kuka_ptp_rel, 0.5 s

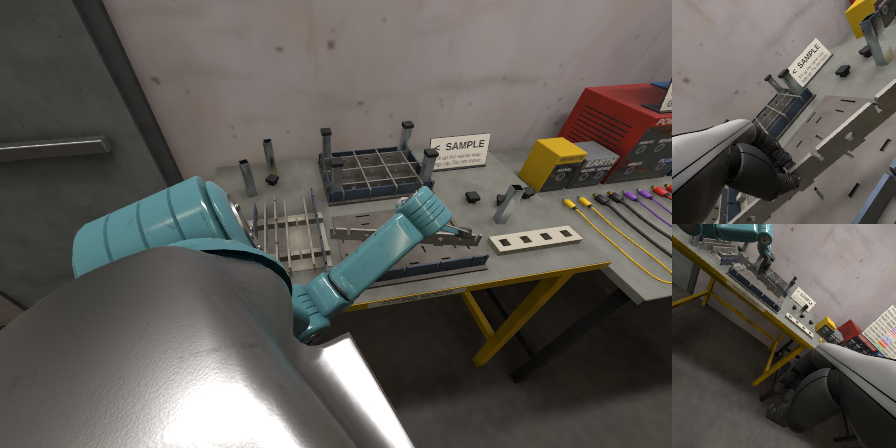R joints 106 71 -110 100 117 -51 -43, 462 -317 225, 0 0 -100, 50 87 1, 13, tips 15 33 124, 21 61 125, 5 60 125. L joints 15 12 5 113 -25 -96 46, 453 415 116, 7 12 -99, -50 -85 -13, 0, tips 15 -40 124, 22 -54 125, 4 -56 125. Torso joints 397. Base. Head 62 44. Camera 80 73 607, 34 63 -70, 88 -48 0

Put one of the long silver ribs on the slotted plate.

R: PTP_REL {A1 0.04, A2 0.02, A3 -0.01, A4 0.10, A5 -0.07, A6 0.01, A7 0.10}
R: GRIP(12.7)
L: PTP_REL {A1 6.43, A2 -4.68, A3 -5.50, A4 -13.02, A5 -9.44, A6 -1.82, A7 12.94}
